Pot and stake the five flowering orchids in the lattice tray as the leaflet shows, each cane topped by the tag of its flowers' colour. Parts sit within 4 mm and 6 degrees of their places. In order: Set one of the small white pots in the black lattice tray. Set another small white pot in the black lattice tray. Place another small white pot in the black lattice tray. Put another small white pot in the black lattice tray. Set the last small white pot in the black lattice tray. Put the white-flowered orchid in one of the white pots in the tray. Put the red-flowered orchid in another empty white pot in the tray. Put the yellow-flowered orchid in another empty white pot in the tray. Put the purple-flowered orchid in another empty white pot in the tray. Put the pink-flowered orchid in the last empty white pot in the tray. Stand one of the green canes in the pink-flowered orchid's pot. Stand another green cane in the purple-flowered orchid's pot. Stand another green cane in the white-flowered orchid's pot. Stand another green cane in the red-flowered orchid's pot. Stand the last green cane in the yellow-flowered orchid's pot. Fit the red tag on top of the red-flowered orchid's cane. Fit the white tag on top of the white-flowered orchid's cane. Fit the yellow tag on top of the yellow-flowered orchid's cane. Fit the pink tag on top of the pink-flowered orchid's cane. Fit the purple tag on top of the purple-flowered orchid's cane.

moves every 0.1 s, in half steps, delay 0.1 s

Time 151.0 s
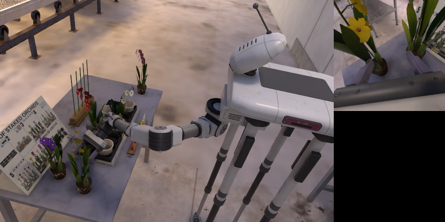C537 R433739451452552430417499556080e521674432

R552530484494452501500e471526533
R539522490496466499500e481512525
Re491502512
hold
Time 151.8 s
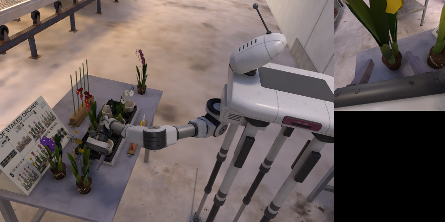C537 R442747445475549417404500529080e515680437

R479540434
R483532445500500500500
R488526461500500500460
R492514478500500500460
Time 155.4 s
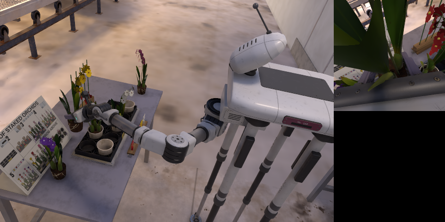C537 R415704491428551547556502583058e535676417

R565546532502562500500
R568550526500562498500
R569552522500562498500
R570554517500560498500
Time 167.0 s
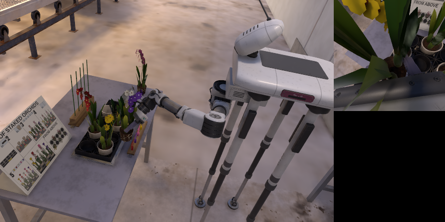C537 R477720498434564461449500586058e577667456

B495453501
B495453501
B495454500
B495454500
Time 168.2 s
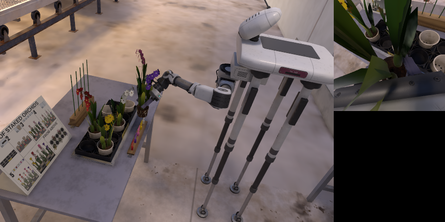C537 R493720548434564460449500586058e593667505

B496469500
B497472500
B498475501
B498478501
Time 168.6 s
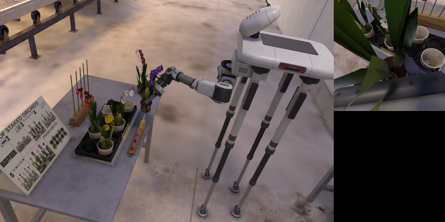C537 R497720560434564460449500586058e597667518

B498481500
B498484500
B498488500
B499491500
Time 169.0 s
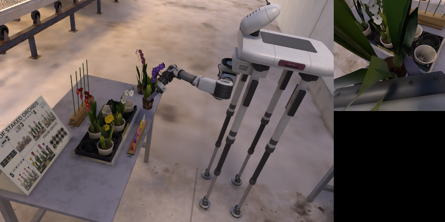C537 R500720568434564460449501586058e600667526

B499495500
hold
hold
hold
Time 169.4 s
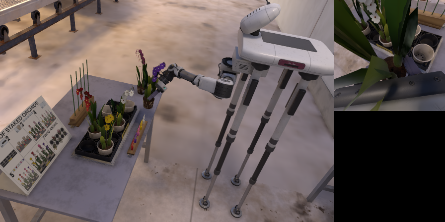C537 R500720569434564460449500586058e600667528

hold
hold
R497492524500484500500
R491486545500466500500
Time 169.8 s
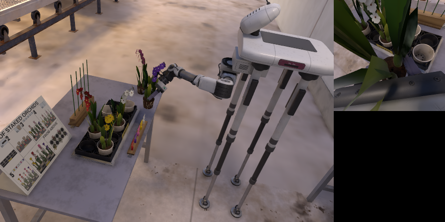C537 R500720570436564458445500584058e597667529

R471490559498454500500
R453502558498446500500
R437518550500442500500
R424534540500442500500
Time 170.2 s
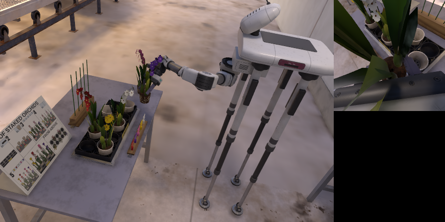C537 R491720582456564437418500558058e569668546

R417542528498446500500e395522615
R416546521498452502500e414510619
R425538515500460502500e435510607
R441530510502470502500e452524582
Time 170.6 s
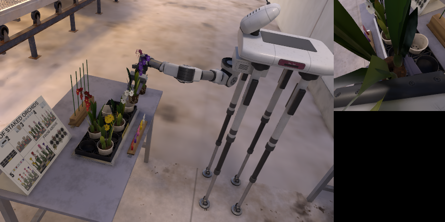C537 R476728587479564426404501528058e553671565

R466516505502484502500
hold
R498500498
R498498498500500500500
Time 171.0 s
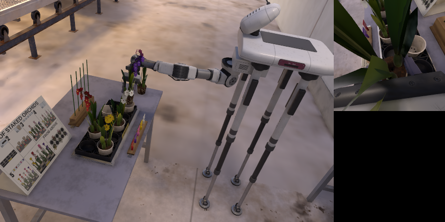C537 R471731588486564424402500518058e547675576

hold
R500500500
R502504500
R502528500
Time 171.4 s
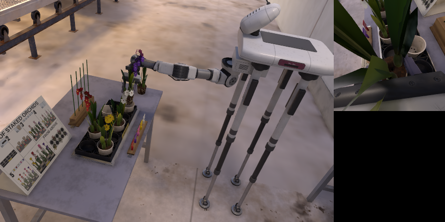C537 R471731588486564424402500518058e547675576

R502554500
R502568500
R502568500
R502560500
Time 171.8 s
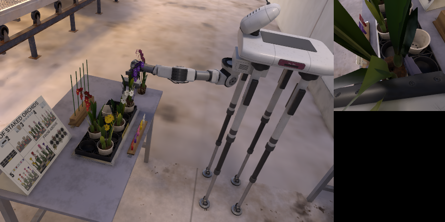C537 R471744588486564424402500518058e545682576

R500548500
R500534500
R500522500
R500510500
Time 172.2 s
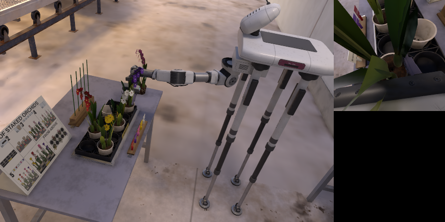C537 R471752588486564424402500518058e545686577

hold
hold
R500502500500500500518
hold
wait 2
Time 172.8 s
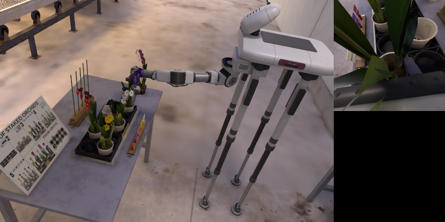C537 R471753588486564424402500518067e545686577

hold
hold
R502490511
R506474530
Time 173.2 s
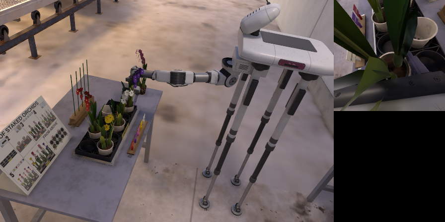C537 R471753588486564424402500518076e545686577

R509460547e495470524
R510454551e493456535
R509454553500502500500e495460532
R509456555500508498500e499468522
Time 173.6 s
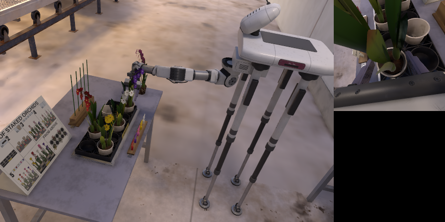C537 R473744597486564424402500518076e543679583

R506464548502518498500
R502470541504532499500
R499482533507544497500
R498488528509552496500
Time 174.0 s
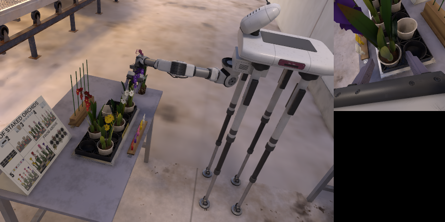C537 R473737607473565429406500535076e545672581

R497492526507556495500e526486442
R497492526507558495500
R498494528507558493500
R500494529505556495500
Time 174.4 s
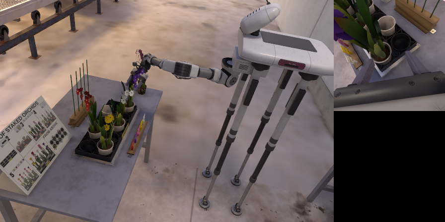C537 R473735612453569446425500566076e550670572

R504498531503556496504
R506500532503558496500
R507502534502558498500
R510502539500558502500
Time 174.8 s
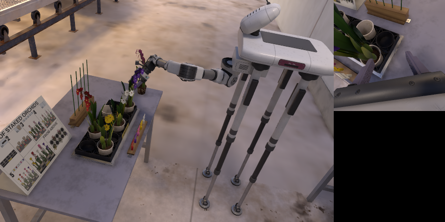C537 R473735618438572470458501591076e556667562

R517508546499558504500
R522510550501558506500e525504466
R528512553502558509500e525504468
R535512556502558509500
